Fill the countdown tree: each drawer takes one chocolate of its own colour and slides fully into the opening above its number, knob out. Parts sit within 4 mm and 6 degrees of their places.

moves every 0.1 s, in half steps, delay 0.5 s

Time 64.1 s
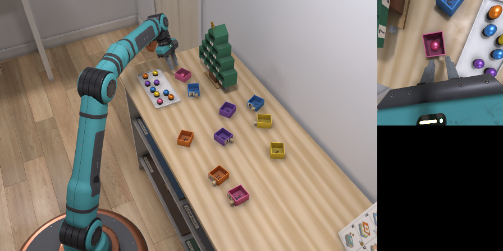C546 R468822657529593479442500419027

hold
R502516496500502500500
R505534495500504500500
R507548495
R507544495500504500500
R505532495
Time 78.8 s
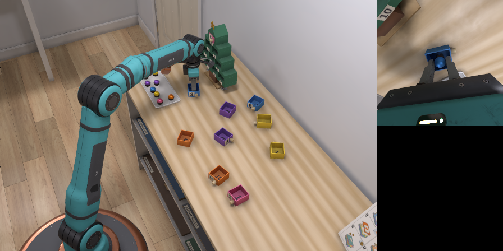C546 R493828624500600500507500400029

hold
hold
R500480498
R498462498
R495450495500508498500
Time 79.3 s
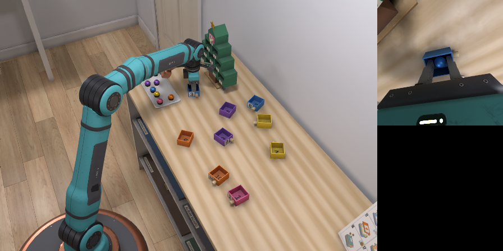C546 R492832624500600500508500400033

R491452491500520498497
R484464484498550496500
R480472479499580494500
R475480477497604492500
R473482475497616492500
R471484472495622491500
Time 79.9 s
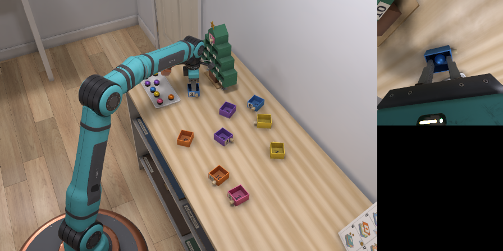C546 R492826624500600500505500400032

R471484470493622493500
R469488470493622495500
R469486470492622497500
R469486470490624497500
R469484470490624499500
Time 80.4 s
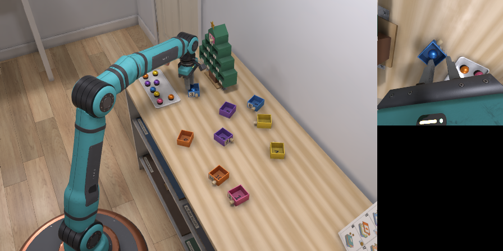C546 R487821620504600496440500420030

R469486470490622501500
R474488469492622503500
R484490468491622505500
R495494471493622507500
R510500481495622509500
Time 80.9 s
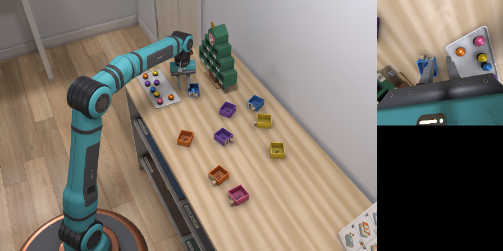C546 R480818613499599487400500504030

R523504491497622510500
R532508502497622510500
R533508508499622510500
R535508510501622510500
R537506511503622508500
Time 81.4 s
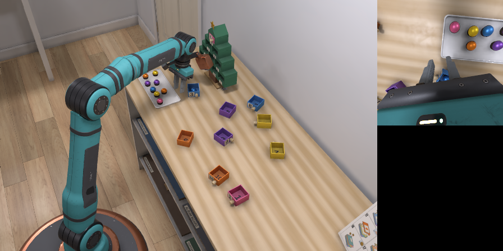C546 R476816607483598489446500584030

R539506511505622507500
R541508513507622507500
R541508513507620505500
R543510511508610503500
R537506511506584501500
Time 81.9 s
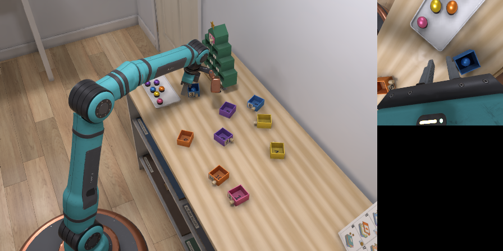C546 R483819608474596511538500592030

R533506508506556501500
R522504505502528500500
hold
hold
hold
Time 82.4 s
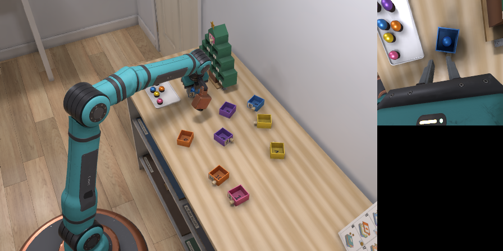C546 R493821611491594533597500526030

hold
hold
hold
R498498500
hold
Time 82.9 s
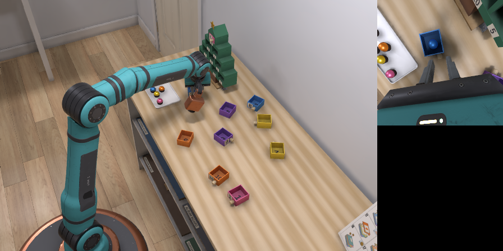C546 R496822612497593535600500508030

hold
R498498498
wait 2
R498516502
R498534504
R497546506500502500500
R499542506
R498532504
R500522504
hold
R500502500
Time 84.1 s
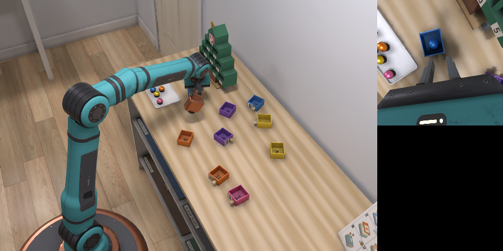C546 R496826613497593535600500508030

hold
R498498498502500500470
hold
hold
hold
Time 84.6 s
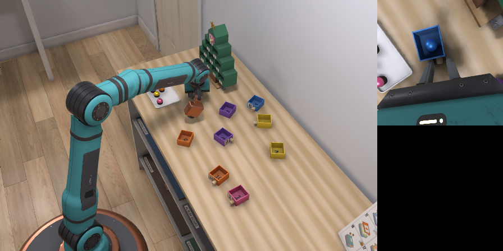C546 R496832614497593535600500507030

hold
hold
R498488498500494498500
R498480498501486494500
R494470497501472490500
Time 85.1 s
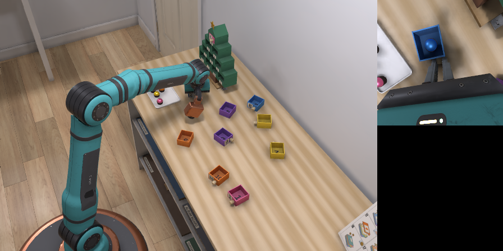C546 R496832614497593536600500507012

R492470499504460486500
R488470499504454486500
R486472498505452491500
R482474496505452495500
R479476493502452498500
R477476493502450500500
R476476495502448502500
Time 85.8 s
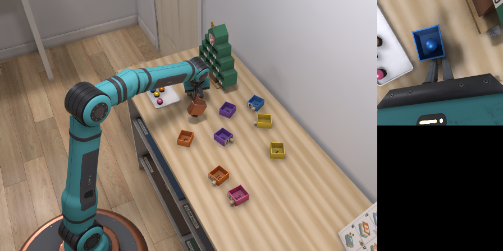C546 R495828614496593536596494525012

R475478493502446502500
R473480493500446502500
R473480491500444500500
R473482491500444500500
R473484489502442502500
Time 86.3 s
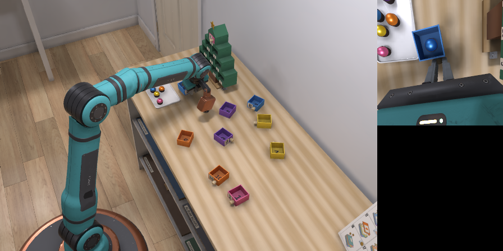C546 R491823613486592535580490560012

R471484488502440502500
R471484488500440502500
R471484488500440502500
R473484489500440502500
R477486489500438502500
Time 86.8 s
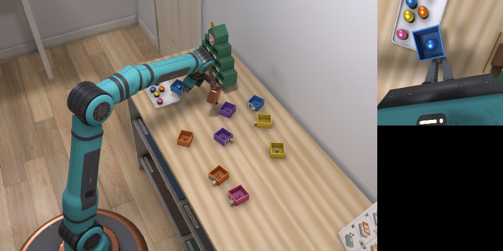C546 R485819612471592526547490588012

R479486489500438502500
R479486489500438502500
R479486489500438502500
R481486490500438502500
R485488490500440502500
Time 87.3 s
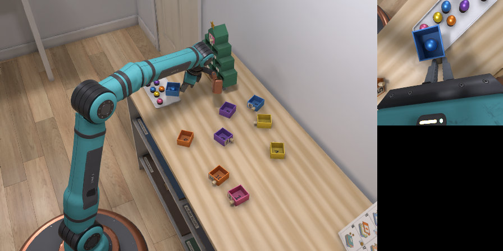C546 R479816609461592510501490599012

R489486493500440500500
R493486493500440500500
R495484493498440500500
R498484496498442502500
R500486496498442502500
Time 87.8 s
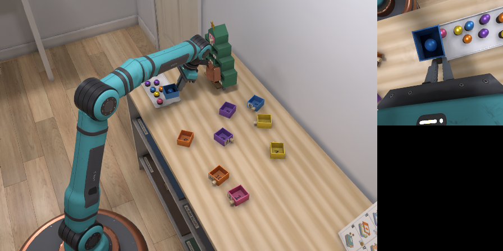C546 R475813607460591490454490588012

R504486500498442502500
R504484500500442500500
R508484501498444500500
R508482501500444500500
R509482505498444500500
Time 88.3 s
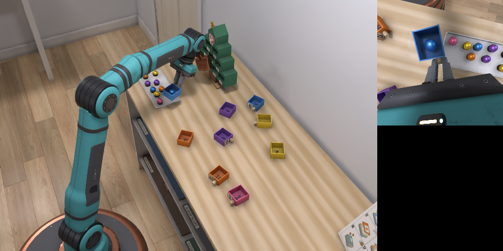C546 R474811606469591473419490558012

R511480505500444500500
R513480508498446498500
R515478508500446498500
R517478508498446498500
R517478508500444500500
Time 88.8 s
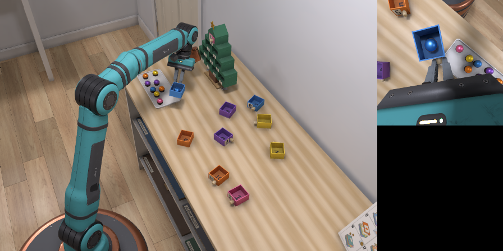C546 R475808607484591461402490517012

R517478510498444500500
R517478512500444500500
R519478512498446498500
R518478514500444498500
R520478515500444498500
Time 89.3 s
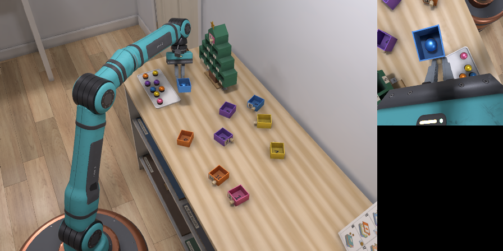C546 R478804609503590457404490474012

R520476515500444500500
R520476515500444498500
R520476517500444498500
R522478517500444498500
R522480517498446498500
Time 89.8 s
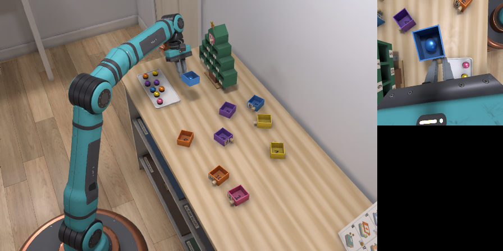C546 R483800613521590461424490435012

R522480517498446498500
R522480517500446498500
R522482517500446498500
R524484517502448498500
R522484519504448498500
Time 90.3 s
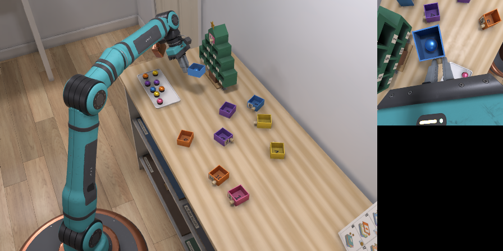C546 R487795617536589474459490409012

R522486519508450501500
R522488521512450501500
R524490521516454502500
R524492519514464502500
R521492513510478501500
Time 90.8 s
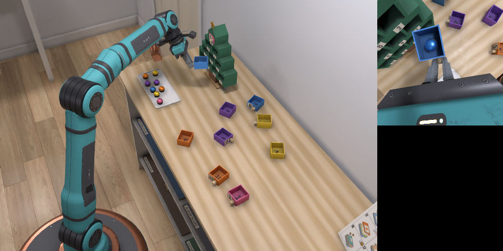C546 R493792622545589491500490401012

R513496508
hold
R500496498
hold
hold
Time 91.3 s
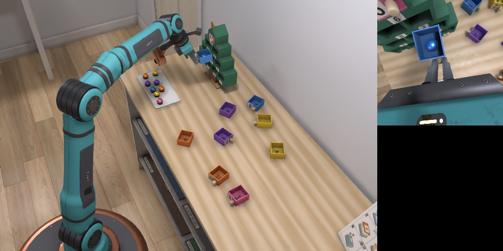C546 R498790627543589515534499406012

hold
hold
R508498503502498500500
R515498506
R517498506
R513498506
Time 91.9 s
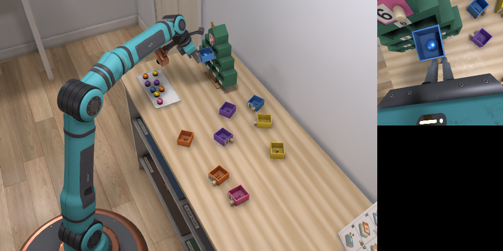C546 R499790627543589516536500407012

R505500505
R503502504500498500500
R506502503
R510496501500496500500
R520490500500490498500
R528484501502486496500
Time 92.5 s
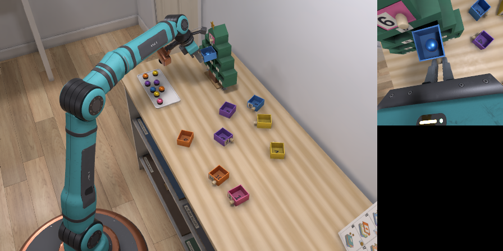C546 R502790629542589517537501407012

R530484504505488493500
R528490505505496491500
R525494509505500489500
R525496511506500487500
R525496511506500487500
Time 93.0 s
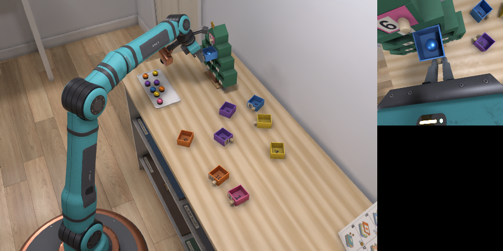C546 R504790630542589519541500409012

R525496509505500489500
R523496509505500489500
R523496509505500491500
R519498506505500493500
R515498506
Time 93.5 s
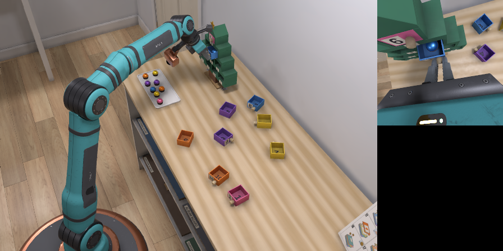C546 R511789632548585524544500410012

R512498503
R508496501
hold
hold
hold
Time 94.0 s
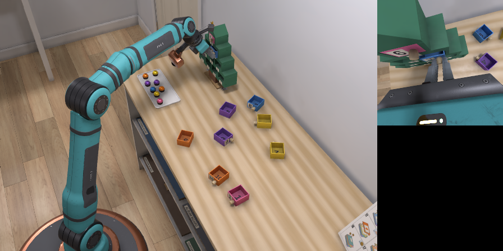C546 R516789635554580527544500410012

R500498498500500500516
hold
hold
R505498489
R498496486
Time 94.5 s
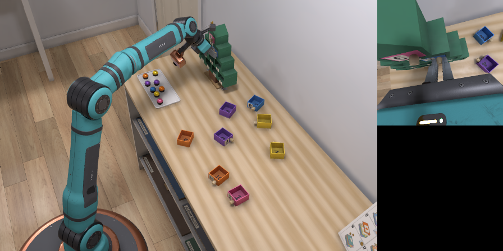C546 R517789635554580527544500410012

R484494480
R465498474498504502500
R440508466495504505500
R413524473492506513500
R393554485487506525500
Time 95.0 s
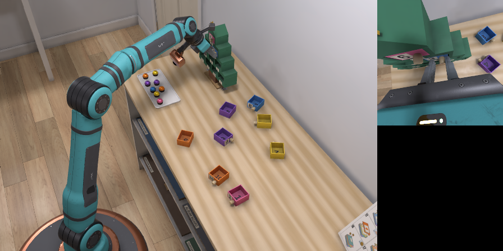C546 R516788637553580528545501411025

R375574487484506534512
R361582485481506542500
R357584485480506546500
R355584484478506548500
R361582487480506546500
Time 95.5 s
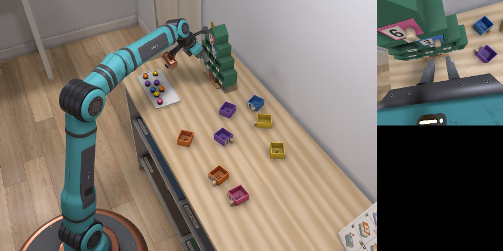C546 R503793631548584523543501410028

R366576488483506544500
R391562489485506539500
R420542492491504527500
R452524494494502517500
hold
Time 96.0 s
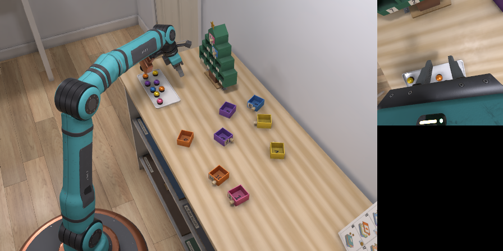C546 R471812629519598508538500408040

R492502497
hold
hold
R500514498
R500530498
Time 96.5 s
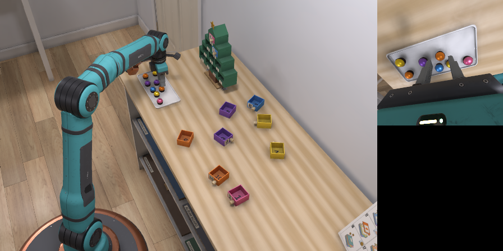C546 R454822627500600500536500407040

R500544498
R498542498
R498530498
R498518498
hold
R500500498
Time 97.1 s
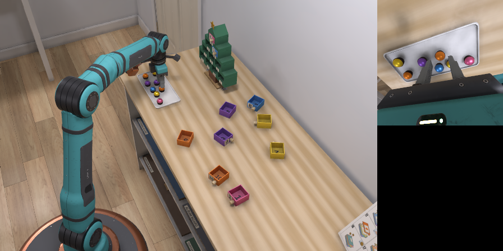C546 R454825628500600500536500407040

hold
R500498498500500500497
hold
R500496498500500500497
hold
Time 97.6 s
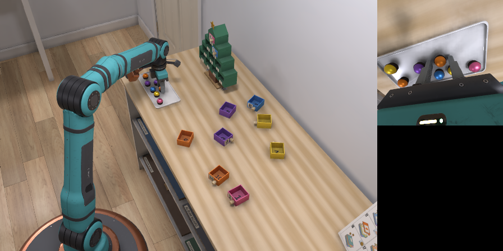C546 R454831628500600500536500407040

R500496498500500500497
hold
R500498498500500500497
hold
R500496496502500500497
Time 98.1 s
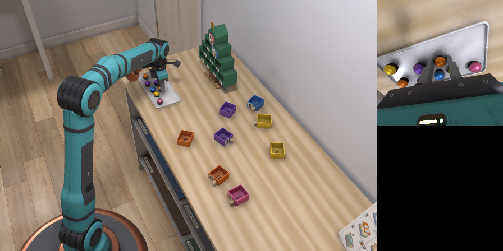C546 R454831628500600500536500407034

hold
hold
hold
R500486496500502500500
R501472490500504498500
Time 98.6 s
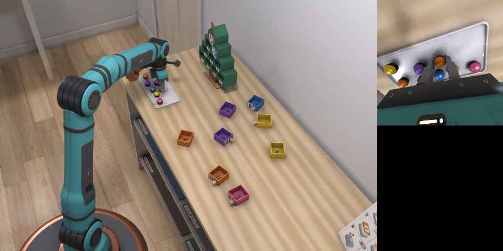C546 R454831628500600500536500407029

R512454465500514498500
R524444434500524498500
R541448396500532498500
R552460371500534498500
R558478354498534498500
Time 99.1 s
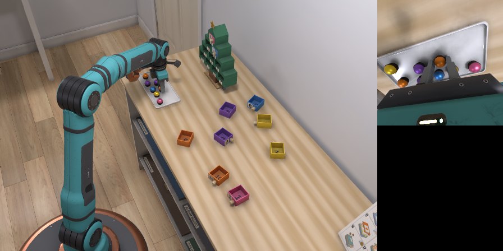C546 R454830627500600500535500406029

R559488350498534500500
R557494348498532500500
R557496348500532500500
R555496346500532500500
R555496347500532500500
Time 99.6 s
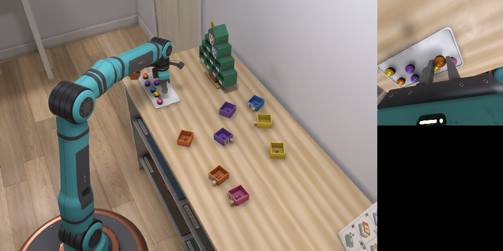C546 R462821609501600501516500401029

R553498349498532502500
R550502357500530502500
R541504380500524502500
R529504411500518500500
R516502452
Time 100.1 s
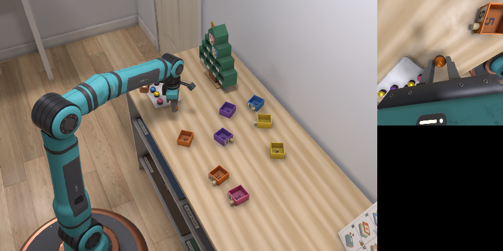C546 R475820575501600500490501400029

hold
hold
hold
R498516498498502498500
R498534498
